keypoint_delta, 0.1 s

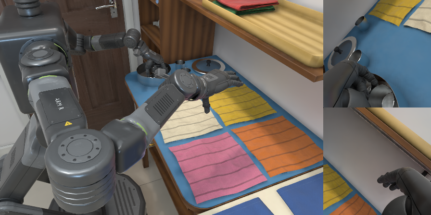R 162 448 638, 39 86 32, 66 -50 56, 96, tips 15 -12 123, 21 106 124, 4 106 125, -13 107 122, -28 104 102. L -46 657 1130, 0 100 0, -100 0 -9, 40, tips 15 -9 124, 15 -84 125, 6 -44 74, -10 -40 65, -22 -39 59. Base. Camera 1470, -2 61 79, 100 3 0

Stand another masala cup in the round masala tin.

R500500500500500500500500500 L501484501496500500505500501t500500500i500500500m500500501r500500501l500500500 B500500500
